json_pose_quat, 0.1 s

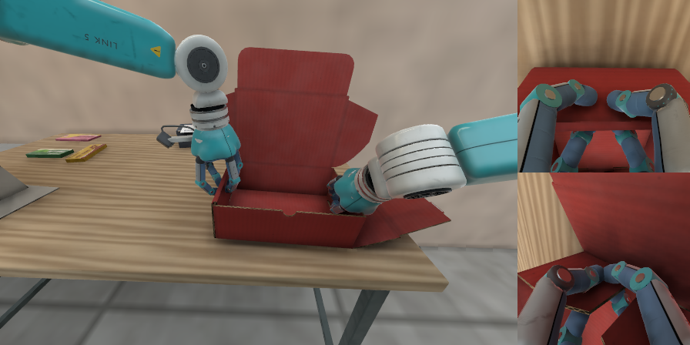R 506 -191 813, 68 -1 -74, -51 71 -48, 2, tips 0 -7 122, 7 0 123, 0 8 122, -8 0 122. L 496 56 859, 5 -7 -100, 73 68 -1, 10, tips 0 13 119, 17 0 120, 0 -10 119, -11 0 119. Base. Head -2 28. Camera 168 -3 1066, 88 -3 -47, -3 -100 0
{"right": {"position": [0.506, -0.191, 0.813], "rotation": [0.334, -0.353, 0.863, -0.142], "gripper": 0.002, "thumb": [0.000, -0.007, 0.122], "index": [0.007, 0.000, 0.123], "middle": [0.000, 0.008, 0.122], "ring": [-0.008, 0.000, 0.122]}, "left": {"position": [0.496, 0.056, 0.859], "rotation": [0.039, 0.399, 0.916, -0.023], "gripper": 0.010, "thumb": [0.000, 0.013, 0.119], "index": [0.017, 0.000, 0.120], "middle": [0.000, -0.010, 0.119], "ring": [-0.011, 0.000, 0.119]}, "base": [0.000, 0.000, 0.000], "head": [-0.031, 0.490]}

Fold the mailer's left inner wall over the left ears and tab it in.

{"right": {"position": [0.507, -0.191, 0.813], "rotation": [0.270, -0.358, 0.886, -0.115], "gripper": 0.000, "thumb": [0.000, 0.007, 0.113], "index": [-0.014, -0.002, 0.108], "middle": [0.001, -0.011, 0.110], "ring": [0.013, -0.002, 0.107]}, "left": {"position": [0.497, 0.057, 0.847], "rotation": [0.040, 0.398, 0.916, -0.025], "gripper": 0.000, "thumb": [0.000, -0.002, 0.108], "index": [-0.014, 0.000, 0.097], "middle": [0.000, 0.016, 0.098], "ring": [0.016, 0.000, 0.098]}}
